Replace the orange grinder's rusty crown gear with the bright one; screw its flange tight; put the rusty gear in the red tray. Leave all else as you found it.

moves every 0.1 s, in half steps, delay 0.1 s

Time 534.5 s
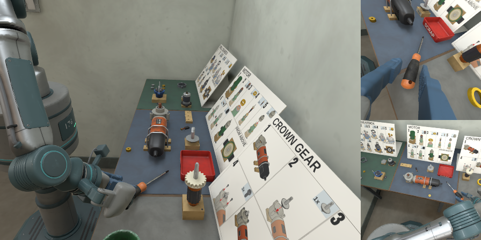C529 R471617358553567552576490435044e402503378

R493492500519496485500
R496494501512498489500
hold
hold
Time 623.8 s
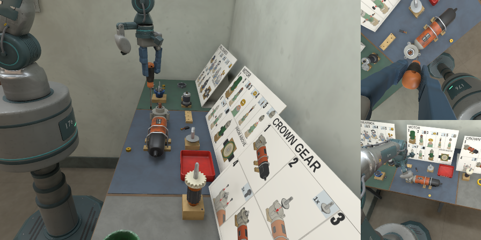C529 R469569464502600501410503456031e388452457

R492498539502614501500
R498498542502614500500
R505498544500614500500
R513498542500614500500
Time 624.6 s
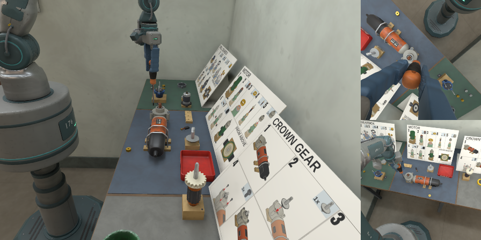C529 R472569480501600498461503592031e392454464

R536500515500616498500
R534500508500616498500
R533500503500614498500
R529500496499614498500
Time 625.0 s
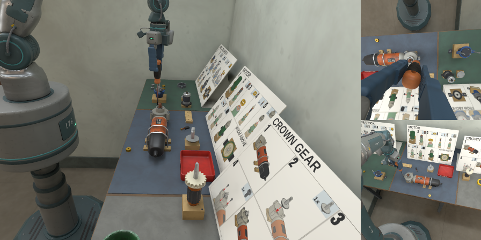C529 R480569484499600497551502586031e400459466

R524500492500614500500
R518500489500614500500
R513500486498606499500
R506498489499568497500
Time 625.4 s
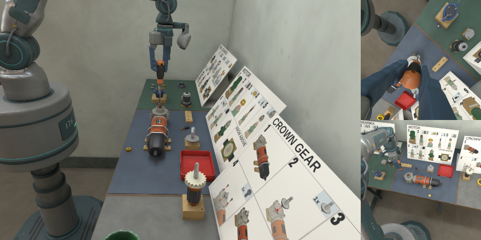C529 R485570483497600499595503532031e404461466

R499498494498526498500
hold
R498498500500500500500
R498498500
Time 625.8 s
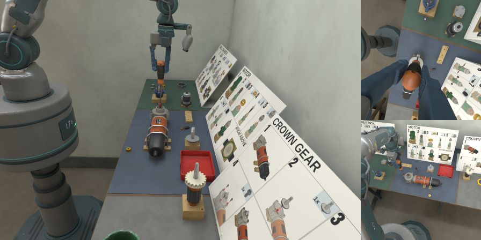C529 R486570482498600499600502502031e404461466

hold
hold
R496500498
R496506498
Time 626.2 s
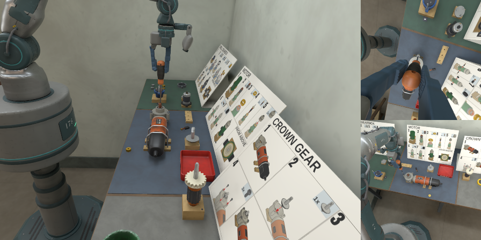C529 R485570482498600499600502502031e404461466

R496510498
R498510500500492500500
R494508504500454502500
R490506510500410502500
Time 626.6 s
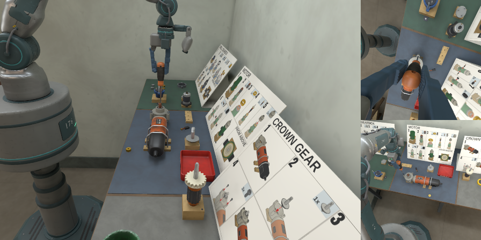C529 R485572482499600499600502507031e405461466

R486506512502386502500
R484506509501382503500
R482506506501382503500
R479506502503382503500
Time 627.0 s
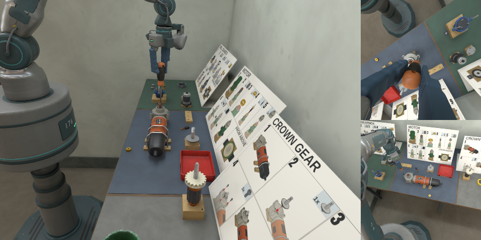C529 R483572484499600497566502576031e404461467

R480506499502382503500
R479506496500382504500
R480506494499382504500
R482506490500384504500
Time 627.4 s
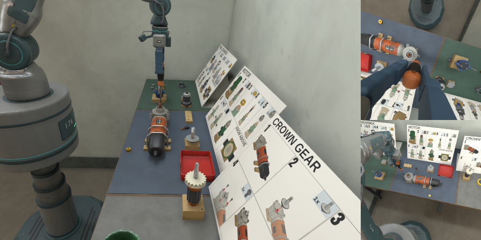C529 R480572484501600497487503599031e401459467

R485506486499384504500
R486506483498382504500
R489506482498382503500
R494506481497382503500
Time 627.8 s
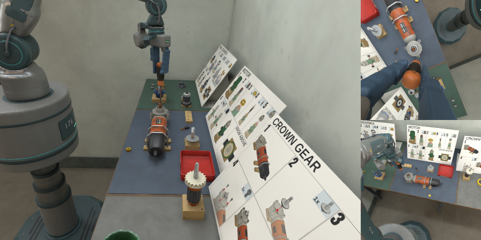C529 R478572482502600498418503557031e398457465

R499506482497382502500
R500506481496382501500
R505506484496382500500
R508506485498382500500
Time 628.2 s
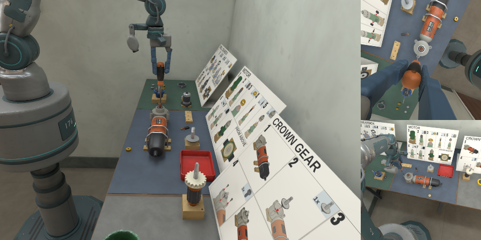C529 R478572478503600500403503477031e397457464

R512506489498382499500
R512506491499382497500
R514506497498382496500
R514506500499390496500
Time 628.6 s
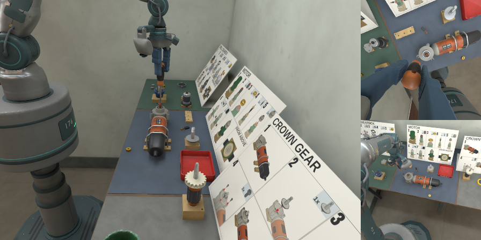C529 R480571476502600502452502412031e399458462

R509496501499430498500
R504488501500472498500
R498486500
R496488500502506496500
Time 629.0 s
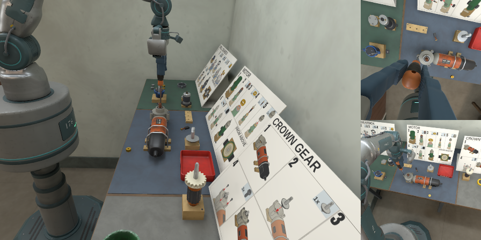C529 R483571476502600501492502400031e400458462

R490494499502548498500
R486496499500592500500
R482498502500616502500
R481498506501620502500
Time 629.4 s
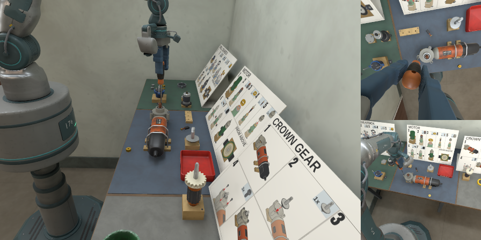C529 R481570476503600501451502413031e398457462

R483496510501620502500
R487496512501620501500
R489498515502620501500
R491498514502620501500
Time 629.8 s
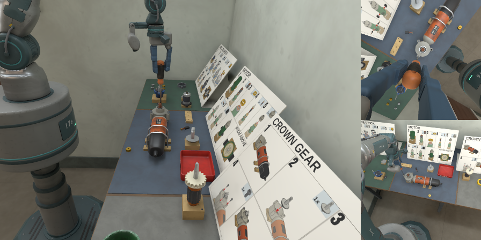C529 R478570478503600499402503481031e396456463

R495498516500620500500
R498498516502622500500
R504498516501622497500
R507498515501620497500
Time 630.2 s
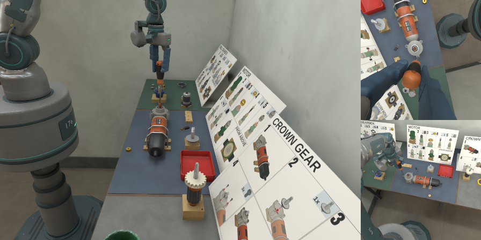C529 R478570482502600498429503571031e397457465

R510496513500620497500
R513496509501622498500
R514498503501622498500
R514498500500620498500
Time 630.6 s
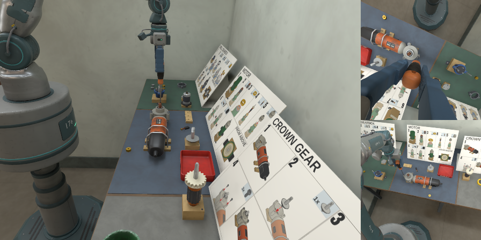C529 R481570484500600497508503600031e400459467

R514496499500620498500
R515496495499620498500
R513498490499622498500
R511498488500622497500
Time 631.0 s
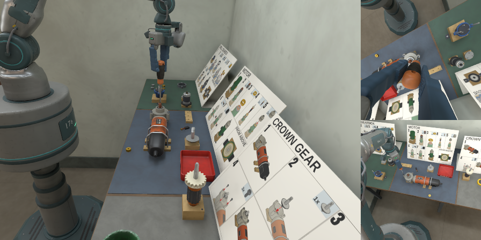C529 R484570484499600497574503567031e402460467

R506496485501620498500
R504496484501612498500
R502496488500572500500
R500498496498528500500
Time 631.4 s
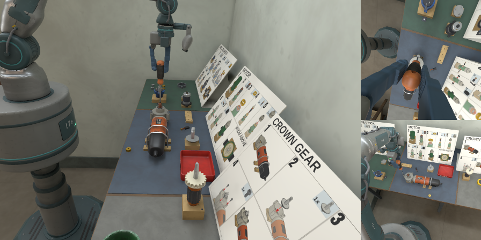C529 R485570481498600500599502489031e404461465

hold
R498498500500500500500
R498496498500502500500
hold
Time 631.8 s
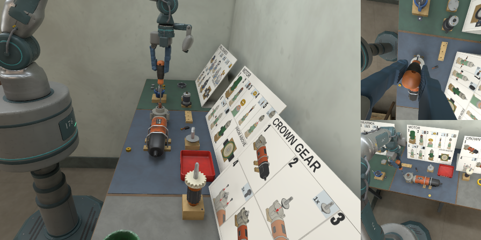C529 R486570481498600499599502486031e404461465

hold
R496502501
R498508500
R498510500
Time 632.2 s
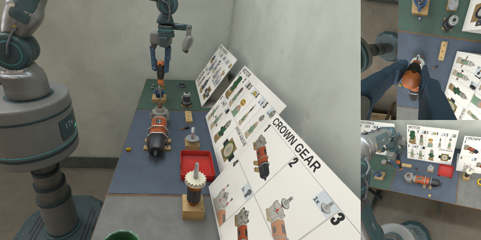C529 R485570481498600499599502486031e404461465

R498510500500492500500
R493506505502452502500
R491508511502408502500
R488508512502384502500
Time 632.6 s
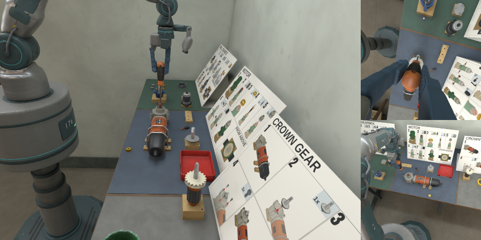C529 R485571482499600499600501508031e405461466

R486508512502378502500
R482508508503378503500
R481508506502378504500
R479508503503378503500
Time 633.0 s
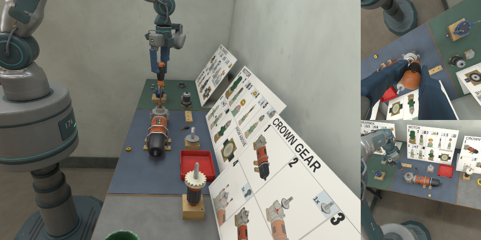C529 R483571484499600497559503580031e403461467

R478508499502378503500
R479506494501378504500
R481506490500378504500
R483506488500378504500
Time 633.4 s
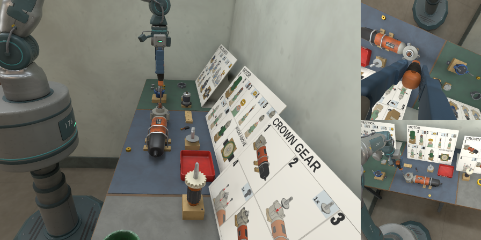C529 R479571484501600497467503594031e399458467

R484506484499378504500
R490506482498378503500
R491506480497378503500
R497506481497378502500
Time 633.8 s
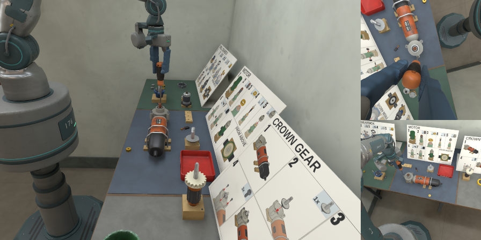C529 R477571481503600498407503535031e397457465

R499508481498378501500
R506508483498378500500
R509508485498378500500
R512508489498378499500
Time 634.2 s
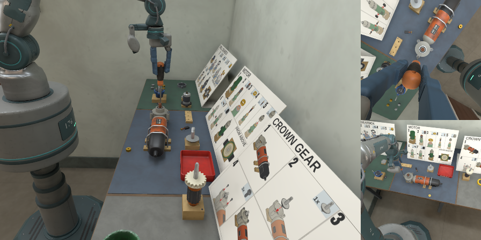C529 R478571478503600500408503461031e397457463

R514508492499378497500
R515508495500378497500
R514506499500386497500
R510496502501426497500
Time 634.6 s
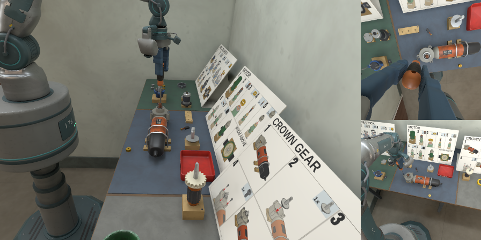C529 R481571476501600502470502405031e400458462

R502488502501470496500
R498486502
R496488500502508496500
R490494499500548500500
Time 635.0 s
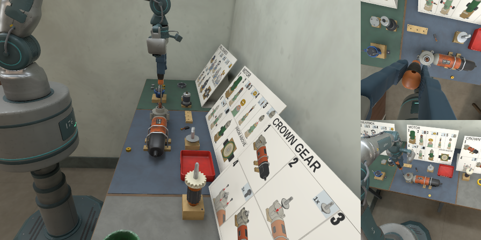C529 R482570477503600502490502401031e399458462

R486498499500592502500
R482498502500614502500
R480496504500620500500
R483496510500620500500
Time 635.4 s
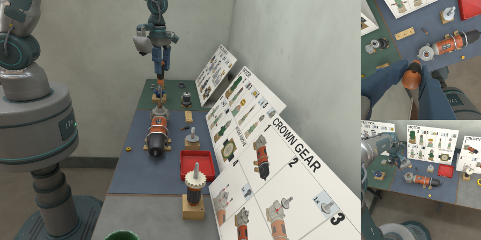C529 R480570477503600501433502425031e397457462

R485498514501620501500
R489498515502620501500
R493498515502620501500
R497498516502620498500
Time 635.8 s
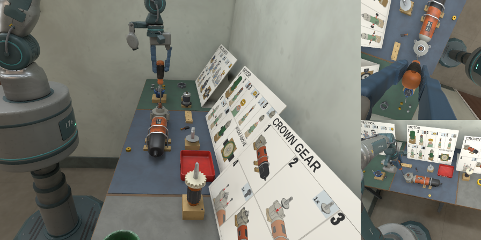C529 R477570480503600499401503513031e396456464

R498498516502622498500
R504498516502622499500
R507496515502620499500
R511496511501620499500
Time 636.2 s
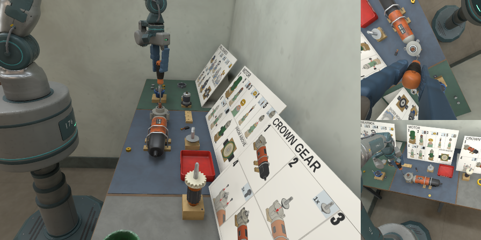C529 R478570483502600498437503578031e397457465

R512496508501620498500
R513498505501622498500
R514498502500622498500
R514498497500620498500
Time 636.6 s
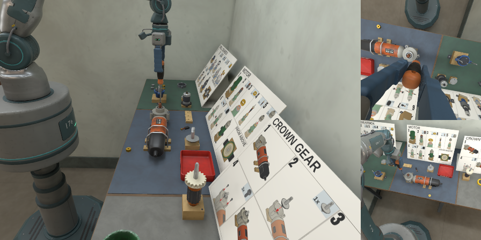C529 R481570485500600497519503598031e400459467

R515496493499620498500
R513498490499622498500
R511496488499622499500
R506496485500620500500
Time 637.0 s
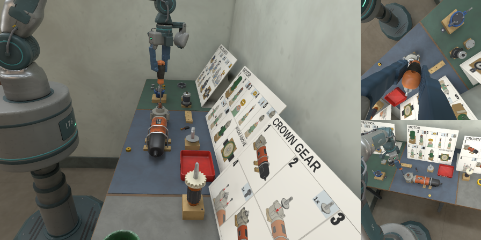C529 R484570483498600498592502539031e403461466

R504496484500612500500
R502498488500572500500
R500498496498528498500
hold
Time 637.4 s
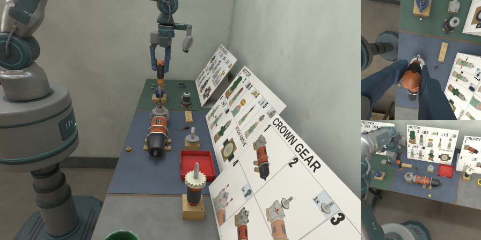C529 R486570481498600500599502487031e404461465

R496496501500500500500
hold
hold
R500504498500502500500
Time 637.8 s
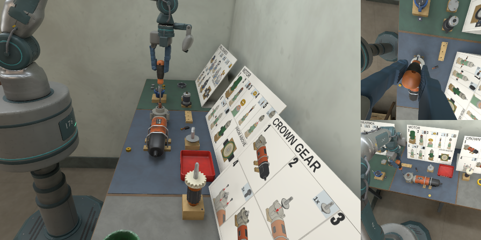C529 R485570481498600499599502487031e404461465

R500508498
R500510498
R498508498500492500500
R495506505500452502500
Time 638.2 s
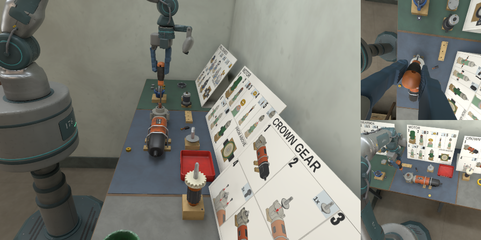C529 R486571481498600499599502487031e405461465

R491508511500408502500
R486508514500382502500
R484508511502378500500
R482508508504378502500
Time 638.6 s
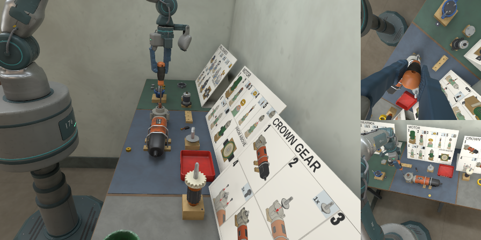C529 R485571484499600497588502548031e405461467

R482508505502378504500
R480508502501376504500
R478508499502378503500
R479508492501378504500
